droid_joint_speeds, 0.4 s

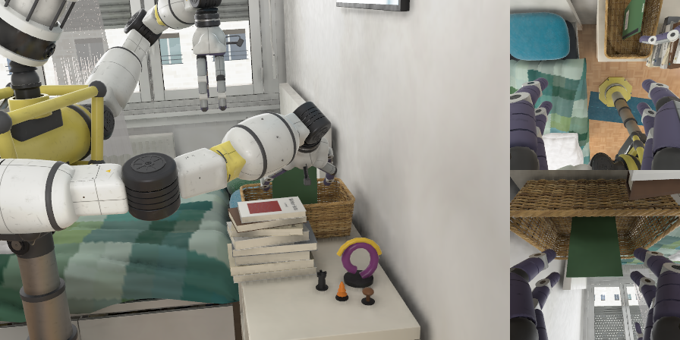R joints 88 -13 -77 44 -61 71 31, 703 400 204, -28 69 -67, -93 -37 1, 172, tips 29 -99 234, 29 99 235, -29 99 235, -29 -99 235. L joints 4 120 29 119 -47 101 -31, 402 517 430, 0 0 -100, 33 -94 0, 202, tips 29 117 235, 29 -117 234, -29 -117 234, -29 117 234. Torso joints 541. Camera 1059 -1249 763, -27 91 -30, 96 27 -6

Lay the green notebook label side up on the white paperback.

[-0.05, -0.04, -0.03, 0.00, -0.04, -0.08, 0.00, 0.25, 0.000, 0.038, 0.000, 0.000, -0.028, 0.000, 0.000, -0.028, 0.000, 0.000, 0.028, 0.000, 0.00, 0.00, 0.00, 0.00, 0.00, 0.00, 0.00, 0.00, 0.000, 0.000, 0.000, 0.000, 0.000, 0.000, 0.000, 0.000, 0.000, 0.000, 0.000, 0.000, 0.000]
